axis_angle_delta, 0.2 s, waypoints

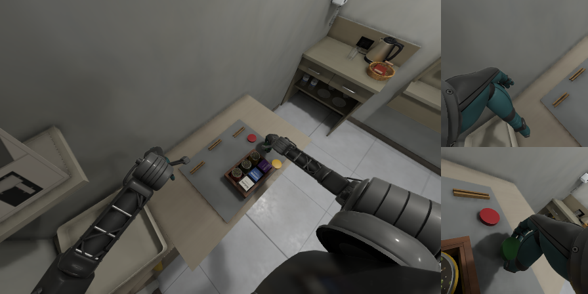R 350 -590 49, 0 0 -100, 64 -77 0, 54, tips 15 10 124, 24 78 125, 6 80 125, -10 41 60. L 517 -50 357, 0 0 -100, -98 18 0, 96, tips 15 12 123, 21 -106 124, 4 -106 125, -13 -107 122. Base. Camera 207 -45 927, 34 -33 -88, -69 -72 0

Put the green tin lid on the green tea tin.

right position: 0.0 2.1 4.2; rotation: 0.12 0.08 -0.99 0.4; gripper: 3.9; thumb: 0.1 0.9 -0.1; index: -0.1 -0.4 0.0; middle: 0.0 -0.4 -0.1; ring: 0.0 0.1 -0.3
left position: 0.0 0.0 0.0
base: 0.0 0.0 0.0
